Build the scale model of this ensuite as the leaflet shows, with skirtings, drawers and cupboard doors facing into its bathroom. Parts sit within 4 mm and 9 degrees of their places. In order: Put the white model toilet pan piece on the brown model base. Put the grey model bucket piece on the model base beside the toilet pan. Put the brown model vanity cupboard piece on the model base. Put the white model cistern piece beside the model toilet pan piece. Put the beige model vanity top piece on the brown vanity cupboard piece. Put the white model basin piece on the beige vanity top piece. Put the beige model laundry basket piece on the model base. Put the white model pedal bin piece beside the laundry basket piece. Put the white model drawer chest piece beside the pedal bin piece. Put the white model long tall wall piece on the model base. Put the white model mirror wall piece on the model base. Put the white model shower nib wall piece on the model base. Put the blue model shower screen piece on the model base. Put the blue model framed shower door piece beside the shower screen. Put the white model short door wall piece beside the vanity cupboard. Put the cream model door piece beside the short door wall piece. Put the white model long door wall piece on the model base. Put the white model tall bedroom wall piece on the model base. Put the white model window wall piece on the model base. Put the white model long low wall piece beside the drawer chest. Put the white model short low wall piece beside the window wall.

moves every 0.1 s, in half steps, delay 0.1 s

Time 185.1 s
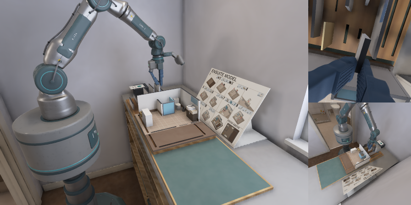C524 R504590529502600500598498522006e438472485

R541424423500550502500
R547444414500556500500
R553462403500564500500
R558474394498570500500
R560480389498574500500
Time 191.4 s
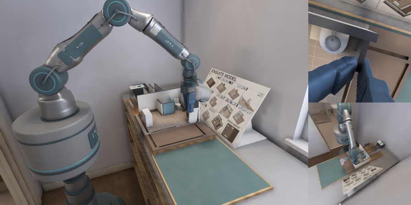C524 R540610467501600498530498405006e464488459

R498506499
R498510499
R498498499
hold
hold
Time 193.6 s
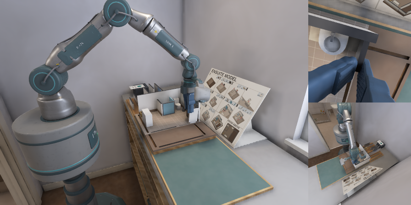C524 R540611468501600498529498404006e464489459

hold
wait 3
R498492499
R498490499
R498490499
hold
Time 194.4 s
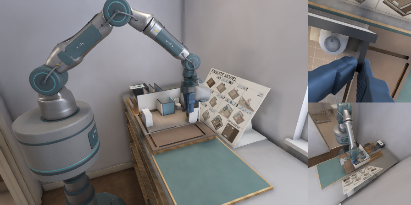C524 R540610468501600498529498404006e464488459

hold
hold
R498498501
R499500502499500498500
R499502502
R498506501
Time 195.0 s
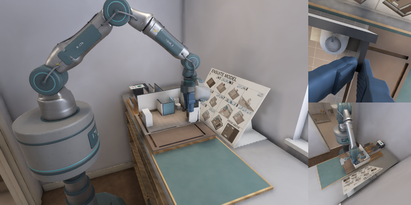C524 R540610468501600498529497404006e464488459

R496508499
R498508499
R498510499
R498498499
hold
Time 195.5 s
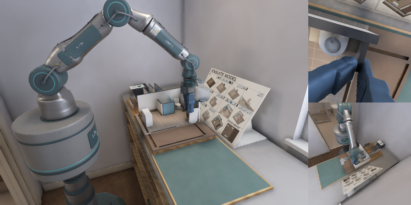C524 R540611468502600498529497404006e464489459

hold
hold
hold
hold
R498494501
R498490501
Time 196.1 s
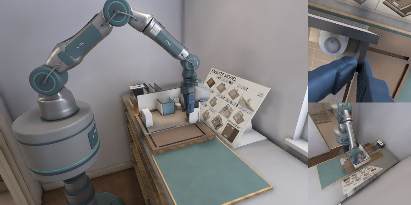C524 R540611468502600498529497404006e464489459

R498490499
hold
hold
hold
hold
R494498498
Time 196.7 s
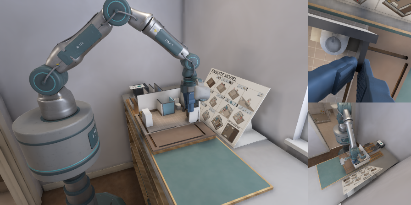C524 R540610468501600498529497404006e463488459

R492500498500498500500
R494504498
R496506499
R498508499
R498508499
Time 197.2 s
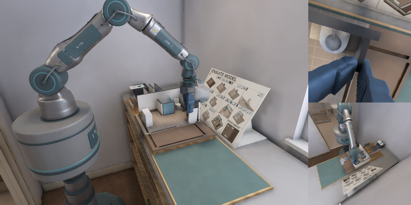C524 R539611468502600498530497404006e464488459

R498512499
R498498499
hold
hold
hold
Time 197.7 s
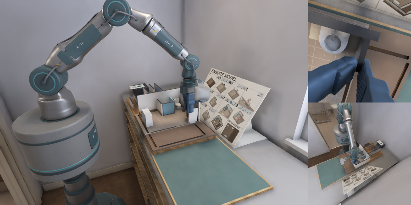C524 R540611467501600498530497404006e464488459

hold
hold
R496494499501500498500
R497488497502500494500
R496488493504500487500
R496492493505500485500
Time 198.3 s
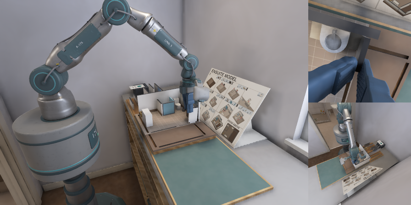C524 R539610467503600498530497404006e463487459

R495496494503500489500
hold
hold
hold
R499498502
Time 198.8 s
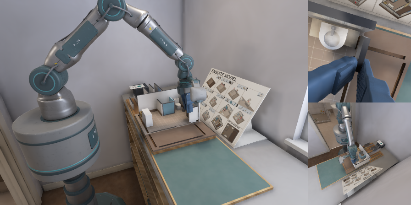C524 R539609466511599501529497404006e460483457

R503500505499500502500
R504500507
R505500506498498501500
R501498502
hold
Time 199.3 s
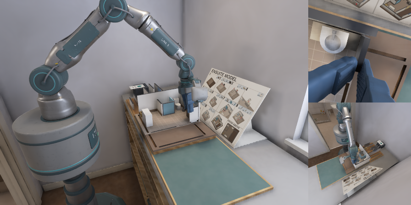C524 R540610467510600500530497405006e461485458

hold
hold
R497498501499500502500
R499500504
R499504502
R498504499
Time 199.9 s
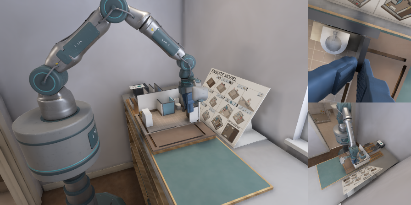C524 R540610468509600499530497405006e461485459

R498504499
R498506499
R498506499
R498506499
hold
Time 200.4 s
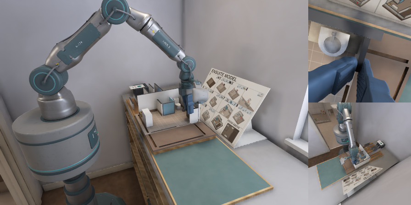C524 R540612468508600499530496405006e462487459

hold
hold
R498498499500500500510
R498498499500500500506
hold
hold
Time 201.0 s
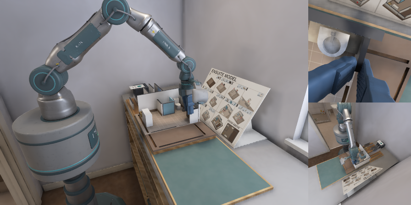C524 R540613468508600499530497405014e463487459

hold
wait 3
R499498497
hold
R499498497
hold
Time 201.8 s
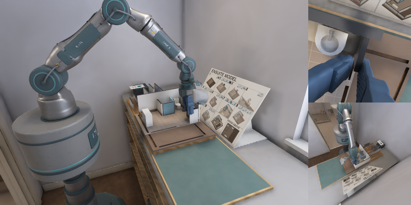C524 R540613467508600499530497405012e463487459

hold
R498484499
R498468499
R498450499
R496440501500500500507
R488438511500492500500
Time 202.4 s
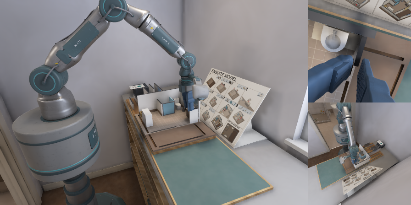C524 R540606467509600499530496405012e461484458

R473444525499482502500
R450456549499464502500
R429466569499448504500
R414474586498436504500
R408482592500432504500
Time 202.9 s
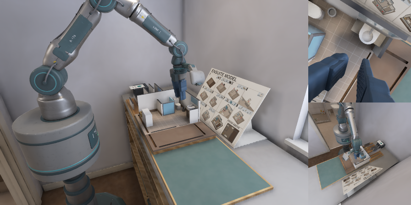C524 R529595479507600500556496417019e451475462

R407488592499430504500
R407492591499430504500
R408492593498430504500
R407494593498432504500
R407496592498432505500
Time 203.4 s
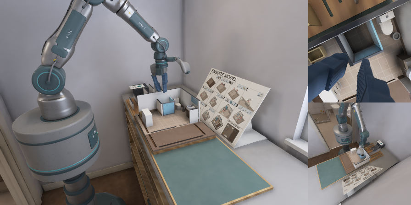C524 R506593503504600501594497466019e438467472

R408504589499432504500
R415520582498436502500
R425536572498444502500
R444556557500456502500
R459570538500470502500
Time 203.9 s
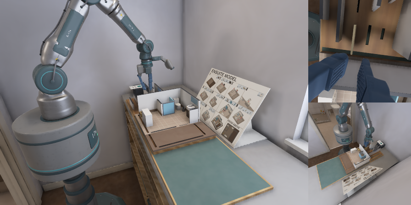C524 R485598524502600499598498520019e430466483

R477564519501484502500
R490546505
R496524499
hold
hold
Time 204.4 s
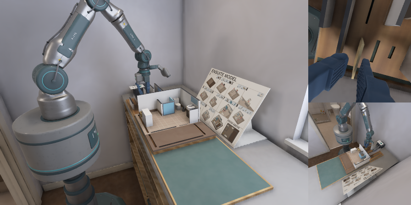C524 R482610528501600499595499530019e434472490

hold
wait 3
R501498496
hold
hold
hold
